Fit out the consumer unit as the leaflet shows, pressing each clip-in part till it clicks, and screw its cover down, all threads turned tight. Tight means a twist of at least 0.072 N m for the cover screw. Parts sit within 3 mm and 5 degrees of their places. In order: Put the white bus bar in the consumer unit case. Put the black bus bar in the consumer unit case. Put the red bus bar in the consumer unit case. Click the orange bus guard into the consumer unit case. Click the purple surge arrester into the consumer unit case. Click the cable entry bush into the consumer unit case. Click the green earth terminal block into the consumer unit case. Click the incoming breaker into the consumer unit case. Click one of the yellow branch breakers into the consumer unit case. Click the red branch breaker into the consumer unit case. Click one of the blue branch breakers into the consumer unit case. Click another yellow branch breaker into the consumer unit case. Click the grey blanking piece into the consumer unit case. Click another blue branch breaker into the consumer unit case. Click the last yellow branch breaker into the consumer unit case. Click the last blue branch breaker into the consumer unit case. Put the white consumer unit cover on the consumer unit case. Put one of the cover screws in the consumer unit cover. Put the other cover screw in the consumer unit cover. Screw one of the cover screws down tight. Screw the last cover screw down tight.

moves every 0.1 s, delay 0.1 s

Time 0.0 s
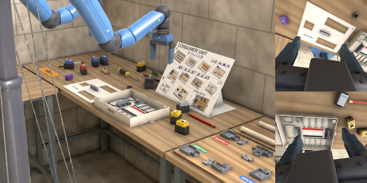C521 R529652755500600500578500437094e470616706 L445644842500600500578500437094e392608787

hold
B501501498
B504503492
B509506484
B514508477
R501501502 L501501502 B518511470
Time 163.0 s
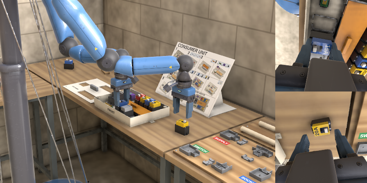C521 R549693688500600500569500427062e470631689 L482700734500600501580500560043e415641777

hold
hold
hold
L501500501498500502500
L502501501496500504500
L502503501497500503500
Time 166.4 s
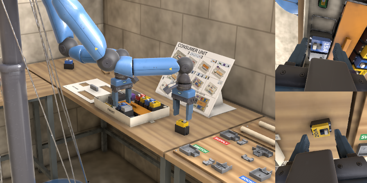C521 R549699688500600500569500428062e470631689 L481697736500600500581500559062e412642780

R500515501 L477491555500507501500
R500506501 L475497560500507501500
L475500561500508500500
L475501561501508500500
L475501560501508500500
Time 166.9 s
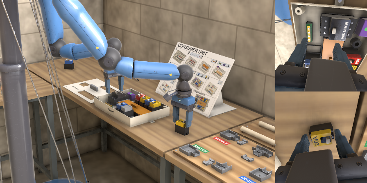C521 R550704689500600500569500428062e471630690 L469693767500600499588500547062e391646793

L475500560501508500500
L475500561501508500500
L476501561501508500500
L476501561501507501500
L475501561501507501500
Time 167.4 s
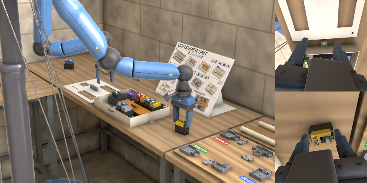C521 R550704689500600500569500428062e471630689 L455693800500600499594500533062e375645791

L475501560501508500500
L474500560501508500500
L472500560501508500500
L471501559501508501500
L469501559501508501500
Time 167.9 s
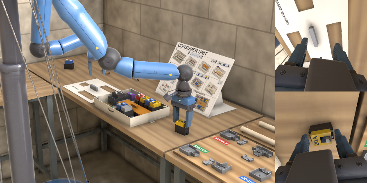C521 R550704689500600500569500428062e471631689 L440693833501600499598500519062e379645784

L468500558501508500500
L467500557501508501500
L467501557501508501500
L467500558501508501500
L466500558501508501500
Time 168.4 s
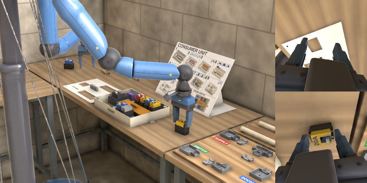C521 R550704689500600500569500428062e471631689 L423693864501600499600500504062e390646795

L466500557501508500500
L467500557501507500500
L467500558501507501500
L466500558501508501500
L467500556501508501500
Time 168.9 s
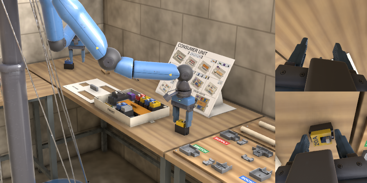C521 R550704689500600500569500428062e471630689 L404693896500600500599500490062e393642820

L468499555501508500500
L472499548500507500500
L479499535500505501500
L488500521
L495500508501501500500
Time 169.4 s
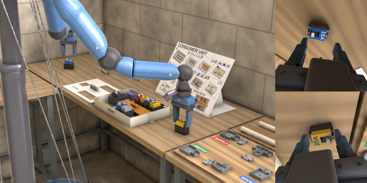C521 R549704689500600500569500428062e471630689 L390693920500600499598500478062e390633841

L499499501
hold
hold
hold
hold
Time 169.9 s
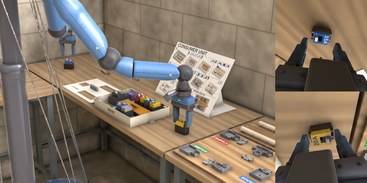C521 R550704689500600500569500428062e471630689 L389693921500600500597500477062e390633841

L501501500
hold
L500500500
hold
hold
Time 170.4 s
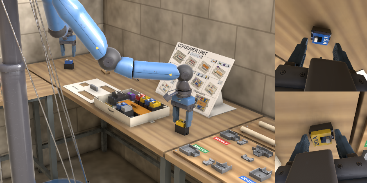C521 R550704689500600500569500428062e471630689 L389694921500600500597500477062e390633841

R499500500500500500460
R499500500500500500460
R500500500500500500460
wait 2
R500499500500500500460
R500499500500500500490
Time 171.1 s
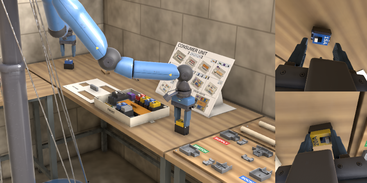C521 R549704689500600500569500428043e471631690 L389694921500600500597500477062e390633841

R500499500500500500490
R500499500501500500490
R500498500
R500490499
R499476500
R491466505500506500500
